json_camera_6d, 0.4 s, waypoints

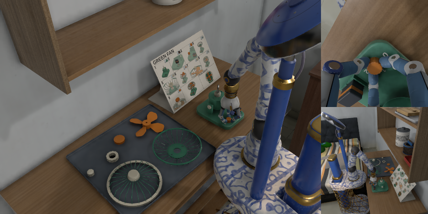R 336 60 1673, 7 77 63, -83 -30 47, 17, tips 0 -17 144, 15 9 144, -15 6 144. Base. Camera 1190, -4 -76 -65
{"arm": {"position": [0.336, 0.060, 1.673], "rotation": [-0.552, 0.555, -0.622, -0.831, -0.304, 0.466], "gripper": 0.017, "thumb": [0.000, -0.017, 0.144], "index": [0.015, 0.009, 0.144], "middle": [-0.015, 0.006, 0.144]}, "base": [0.000, 0.000, 0.000]}

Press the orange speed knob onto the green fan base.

{"arm": {"position": [0.336, 0.058, 1.671], "rotation": [-0.553, 0.554, -0.622, -0.830, -0.304, 0.467], "gripper": 0.000, "thumb": [0.000, -0.017, 0.144], "index": [0.015, 0.008, 0.144], "middle": [-0.013, 0.007, 0.144]}, "base": [0.000, 0.000, 0.000]}
